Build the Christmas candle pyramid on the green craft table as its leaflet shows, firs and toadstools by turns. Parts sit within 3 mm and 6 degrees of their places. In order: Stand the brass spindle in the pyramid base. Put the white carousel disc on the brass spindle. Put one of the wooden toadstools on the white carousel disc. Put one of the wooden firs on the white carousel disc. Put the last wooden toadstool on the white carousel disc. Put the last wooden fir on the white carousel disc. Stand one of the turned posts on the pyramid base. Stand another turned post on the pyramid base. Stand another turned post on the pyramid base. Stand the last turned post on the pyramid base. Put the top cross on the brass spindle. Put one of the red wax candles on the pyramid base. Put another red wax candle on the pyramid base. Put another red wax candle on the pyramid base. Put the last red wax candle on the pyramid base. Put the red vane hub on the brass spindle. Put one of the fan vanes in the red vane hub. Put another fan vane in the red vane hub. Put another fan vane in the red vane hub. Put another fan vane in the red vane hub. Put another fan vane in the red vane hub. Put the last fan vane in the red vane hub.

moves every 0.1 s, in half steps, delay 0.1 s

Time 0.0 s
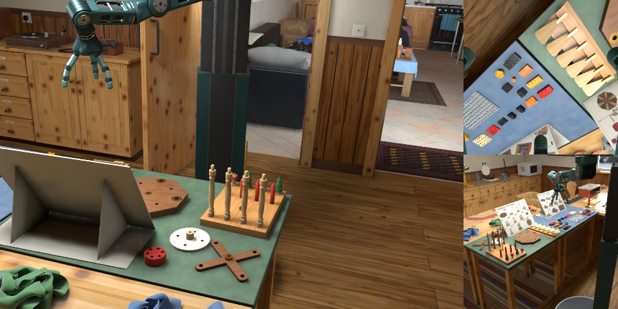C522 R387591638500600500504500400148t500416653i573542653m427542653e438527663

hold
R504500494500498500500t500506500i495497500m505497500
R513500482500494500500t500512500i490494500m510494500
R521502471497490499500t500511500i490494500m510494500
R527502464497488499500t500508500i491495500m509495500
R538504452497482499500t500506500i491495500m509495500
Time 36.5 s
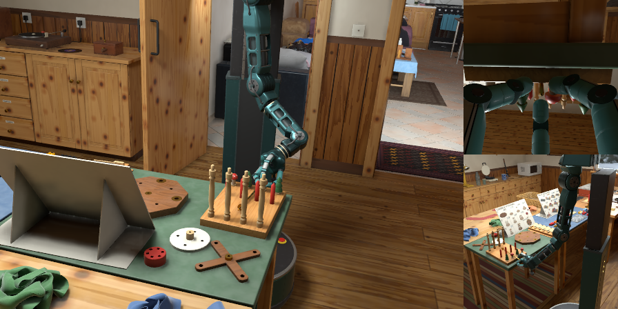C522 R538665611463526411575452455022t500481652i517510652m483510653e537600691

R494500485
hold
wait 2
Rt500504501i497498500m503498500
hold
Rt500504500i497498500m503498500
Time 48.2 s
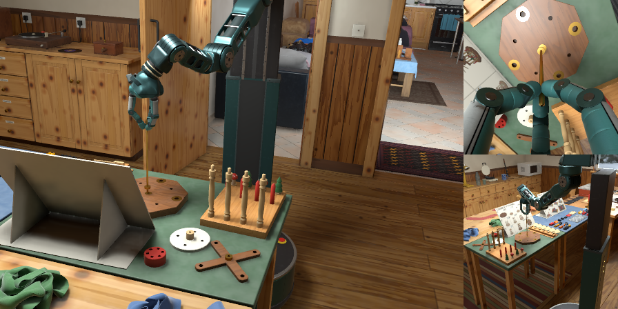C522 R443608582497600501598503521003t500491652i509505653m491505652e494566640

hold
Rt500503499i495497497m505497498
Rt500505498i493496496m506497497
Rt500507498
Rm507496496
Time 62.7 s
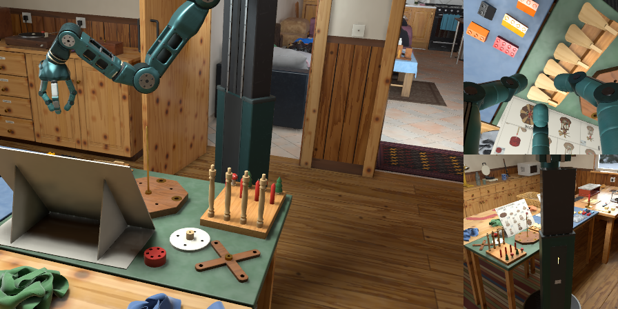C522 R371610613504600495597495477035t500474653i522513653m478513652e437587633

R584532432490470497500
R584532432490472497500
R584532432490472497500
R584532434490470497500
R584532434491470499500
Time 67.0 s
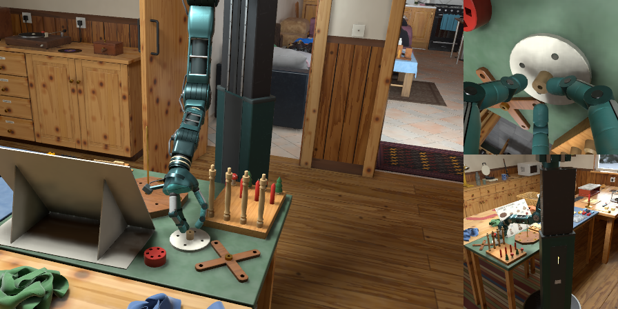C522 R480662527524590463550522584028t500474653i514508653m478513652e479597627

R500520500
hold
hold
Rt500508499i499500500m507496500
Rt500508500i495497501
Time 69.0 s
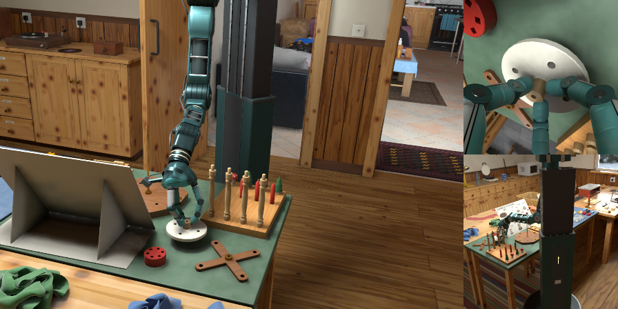C522 R476652529518591462558521579019t500481653i513508650m484509653e479598631

R455402521507540506500
R454404519507544506500
R451404516506546504500
R447406511505550502500
R442406511503552501500
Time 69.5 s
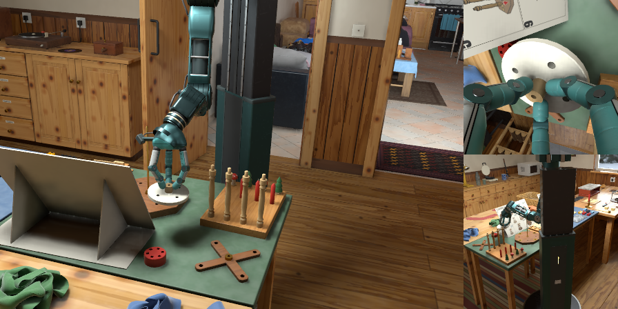C522 R463627534499593463583521551019t500481653i513508650m484509653e480597628

R437410509500554500500
R434414507498554501500
R431414509496554501500
R431416509494554500500
R434422507492552501500
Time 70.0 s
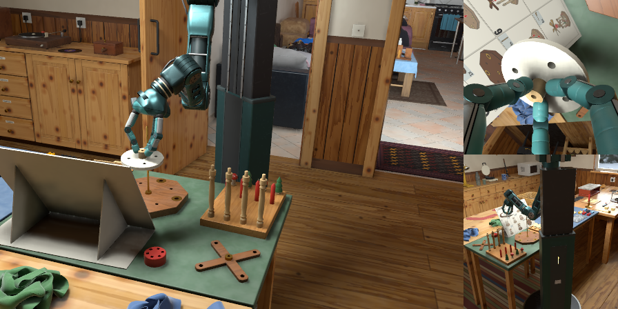C522 R446605537482592464597522506019t500481653i513508650m484509653e477592614

R441430507492546501500
R453446507494536502500
R470464505496524501500
R484482502498512501500
hold
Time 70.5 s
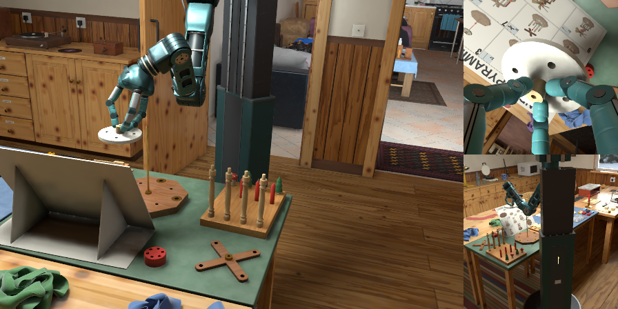C522 R435593539472590466595521478019t500481653i513508650m484509653e474587605

hold
hold
B497500497
B487500488
B472501475
B458501462
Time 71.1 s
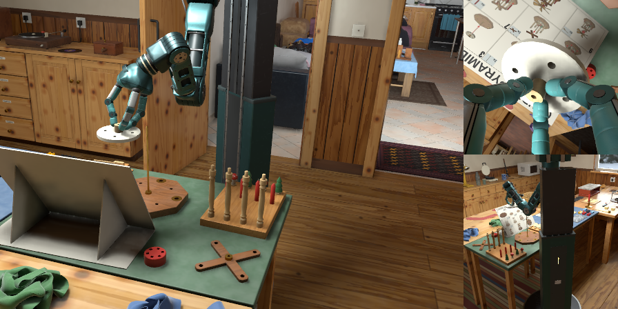C522 R434593541471590467595521476019t500481653i513508650m484509653e477587609

B447502453
R508494510 B441503447
B438503444
B440503447
B446503453
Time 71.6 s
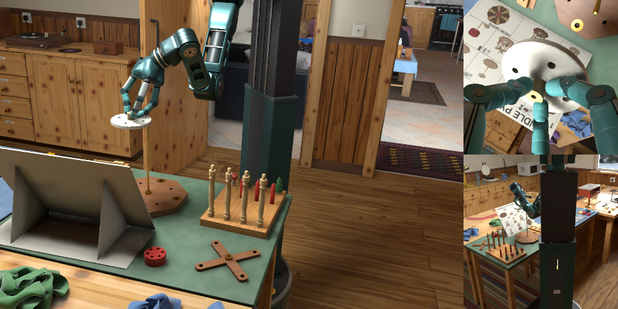C522 R440592570465590472589522459019t500481653i513508650m484509653e493587628

B456502461
B468501473
R497502497 B483501486
R496502495
R492504495
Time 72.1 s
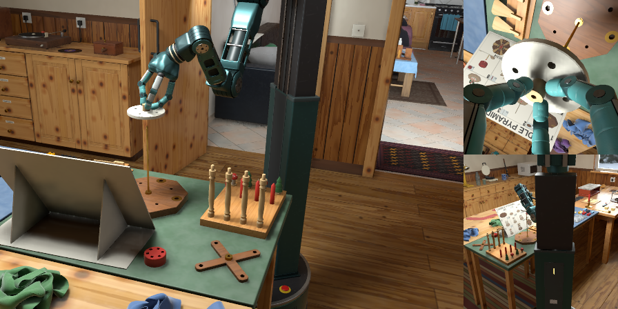C522 R446592585462589476584522450019t500481653i513508650m484509653e503587636

hold
hold
hold
hold
hold
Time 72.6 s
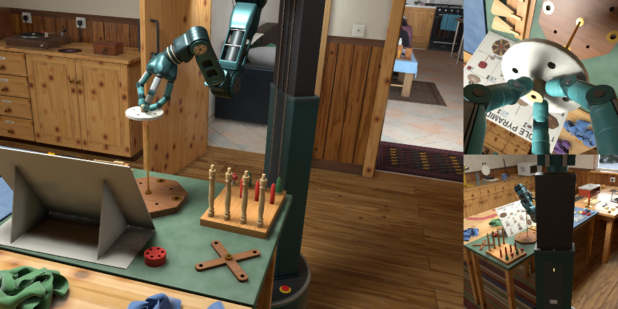C522 R445593584463590476584522450019t500481653i513508650m484509653e502587636

hold
hold
hold
R506514498
R509530495
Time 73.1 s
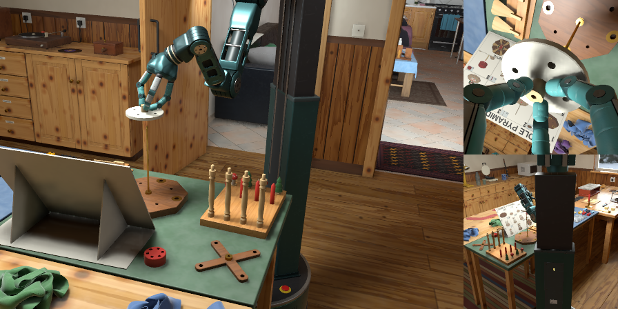C522 R445593584463590476584522450019t500481653i513508650m484509653e503587636

R507536495
R501530497
R500518500
hold
hold
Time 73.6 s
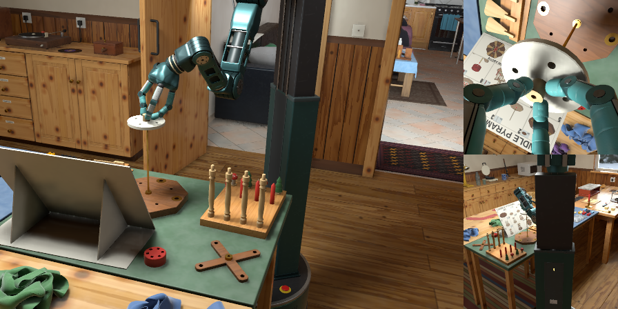C522 R446600583463590476584522450019t500481653i513508650m484509653e504589639

hold
R500500500500498500500
R498504501499492498500
R498506501497486499500
R498506501497488499500
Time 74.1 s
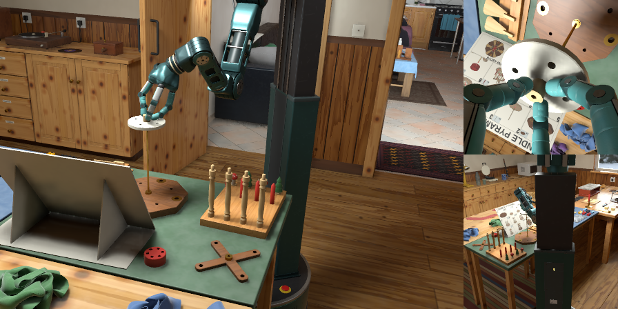C522 R446601583464590475586521453019t500481653i513508650m484509653e504590640

R501506502
R503506501500498500500
R502506499
R499506498
R500506500
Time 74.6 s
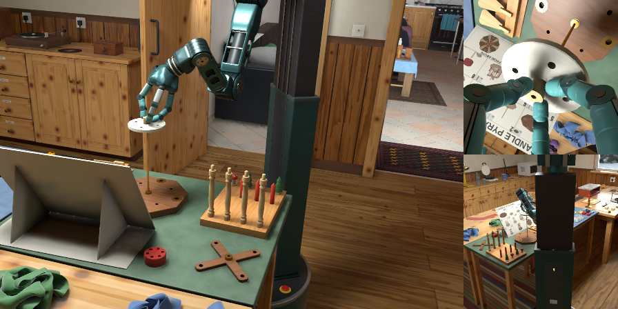C522 R446602583466590472588521457019t500481653i513508650m484509653e505590642

R501508502
R501508502
R500506500
hold
hold
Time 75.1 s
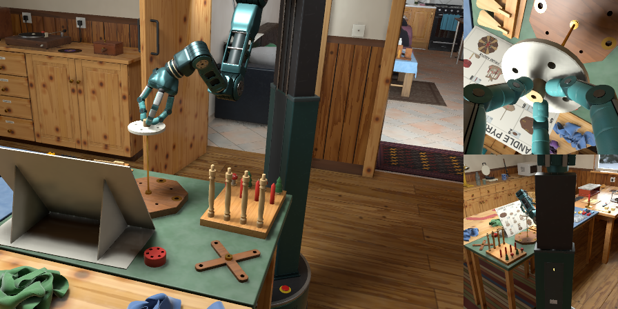C522 R446604583466590472588520457019t500481653i513508650m484509653e505591642

hold
R500520500
R501542502
R501564502
R500574500
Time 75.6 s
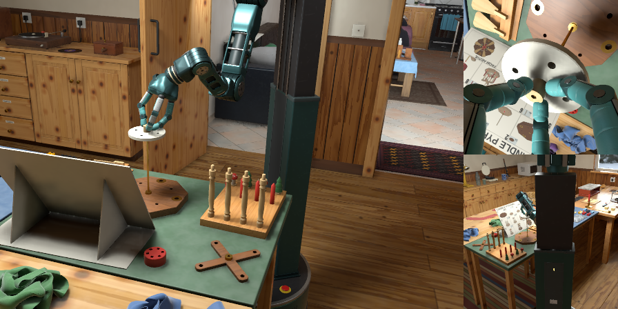C522 R446612583466590473588521457019t500481653i513508650m484509653e506593645

R500582500
R500582500
R501584502
R501584502
R501582502
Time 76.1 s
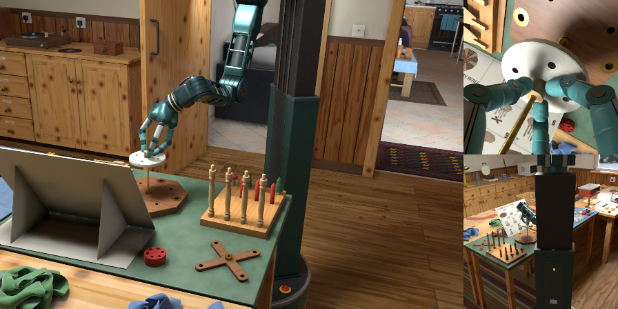C522 R446634583466590473588521457019t500481653i513508650m484509653e509595651

R500580500
R500580500
R500578500
R500562500
R501544502
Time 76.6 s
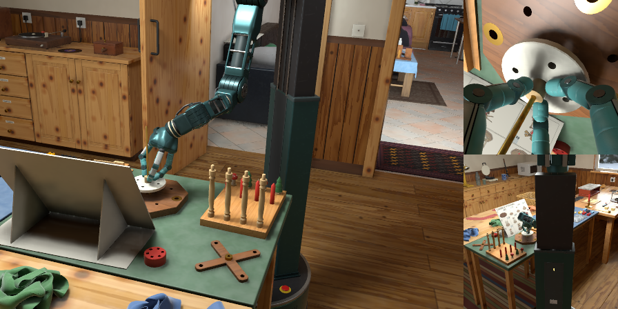C522 R446654583466590473588520457019t500481652i513508650m484509653e509595651

R500520500
R500506500
hold
hold
hold
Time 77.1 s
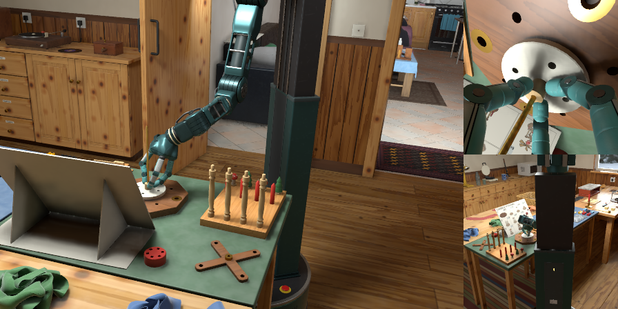C522 R446657583466590472588520457019t500481652i513508650m484509653e509595650

Rt500501500i499499501m501500499
Rt500501500i501500500m501500500
Rt500499500m499500500
Rt500499500i502501500
Rt500498499i503502500m499501499
Rt500497499i503502500m498501499
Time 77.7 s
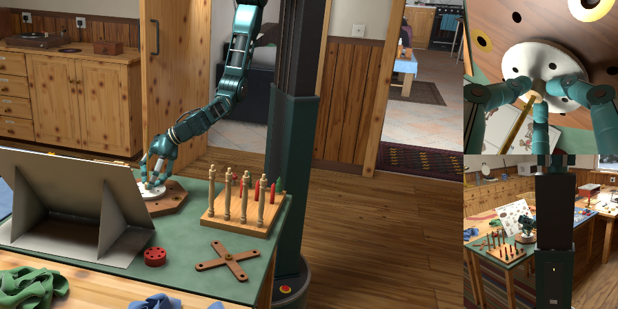C522 R446657583466590472588521457023t500479653i515508651m481511654e509595650

Rt500496500m497502500
Ri502501500m497502500
Rt500499500i503502501
Ri503502501m499500499
R500498500
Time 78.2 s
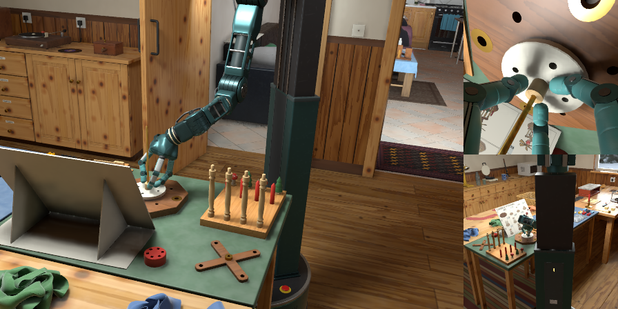C522 R446657583465590472588521457030t500476652i518510651m478513653e509595650

R500496500i503502501
R500496500i502501501
R500496500
R500496500
hold
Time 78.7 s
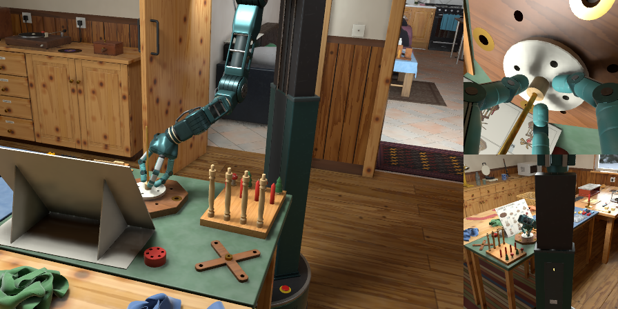C522 R446656583466590472588520457032t500476652i520512652m478513652e509595650

hold
Rm501500500
hold
R507492506t500495500i505503500m496502500
R518476515
R527462522
R532456524
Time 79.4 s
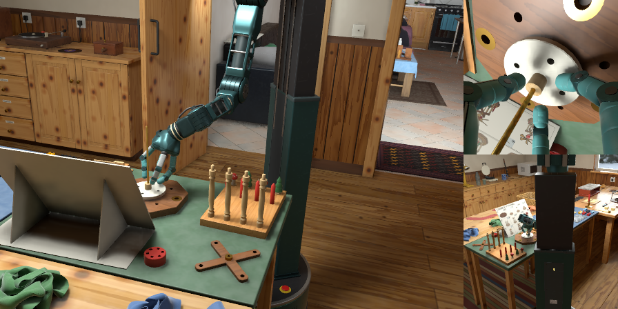C522 R449651586465590472588521457041t500471652i525514652m475514652e511596654

R535458525
R537460525501498497500
R550466524507494495500
R571478525514488491500
R593490525519482489500
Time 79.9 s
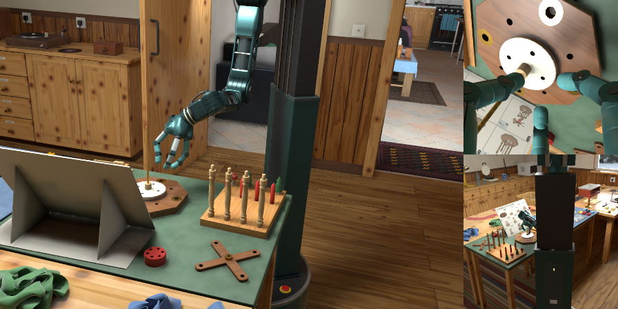C522 R462642592470592475590519462042t500471652i525515652m475515653e516599662

R606496527522478485500
R610502527522476485500
R612506526522474485500
R612508525520472484500
R612510526521472482500
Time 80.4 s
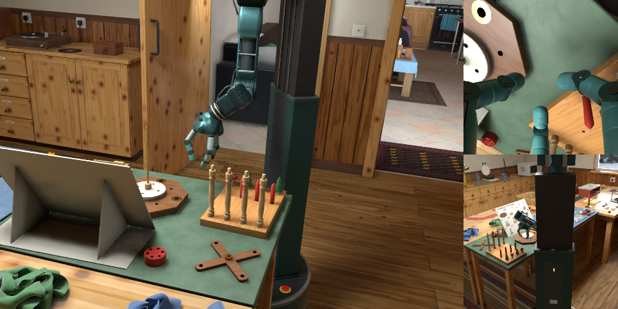C522 R491642600485598488598513485042t500471652i525515652m475515653e521600669

R605514523518474480500
R592520519516478481500
R568526515513484484500
R540532509509490490500
R516528503504496494500
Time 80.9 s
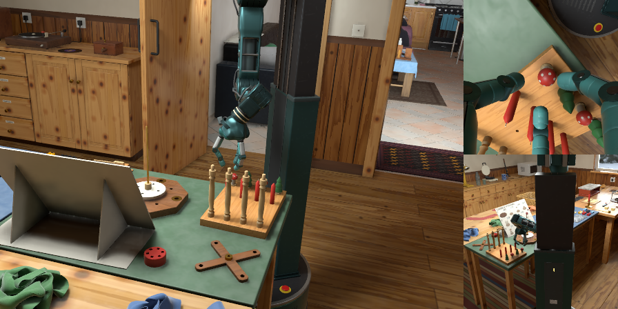C522 R512648604499600499600501503042t500471652i525515652m475515653e523600670

R504516500
hold
hold
hold
R499516498
R501532497
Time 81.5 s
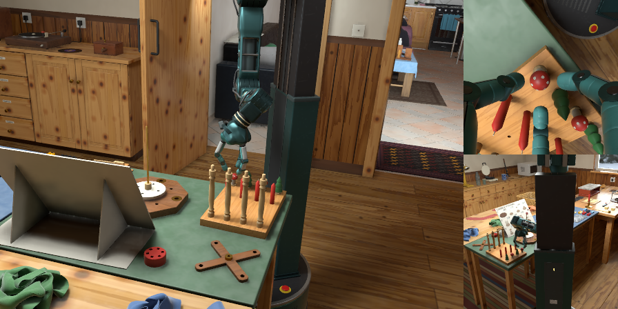C522 R512650604500600500600500504042t500471652i525515652m475515653e523600670

R501536497
R501530497
R499518498
hold
hold
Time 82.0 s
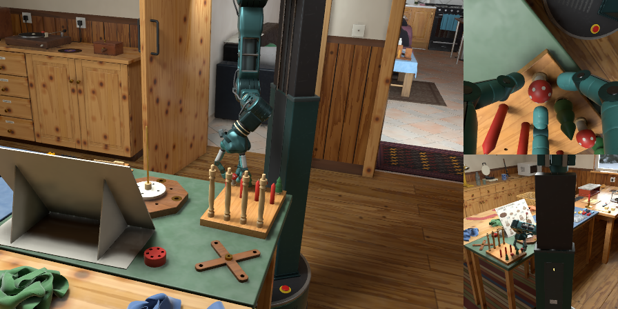C522 R512657604500600500600500504042t500471652i525515652m475515653e523600670

R500500500
Rt500503500i498499500m503499500
Rt500505500i494496500m504497500
Rt500505500i492495500
Rt500505500i496498500m504497500
Rt500505500i497498500m504497500
